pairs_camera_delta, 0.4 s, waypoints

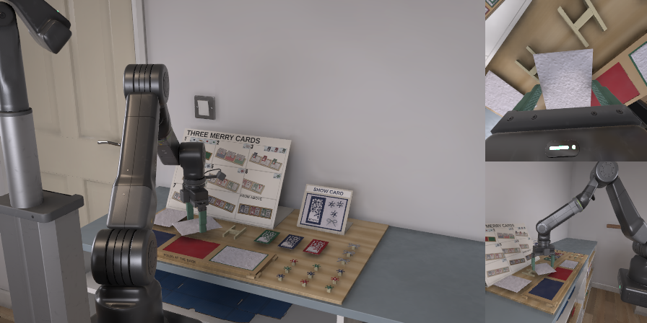R -146 192 1735, 2 95 30, 43 26 -87, 101. Base. Camera 756, -2 -95 -30

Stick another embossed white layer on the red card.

position x=-4 y=+18 z=-50 rotation rx=+0.3 ry=+23.6 rz=+7.3 grip=-1 | base forward=+0 left=+0 turn_left=+0.0
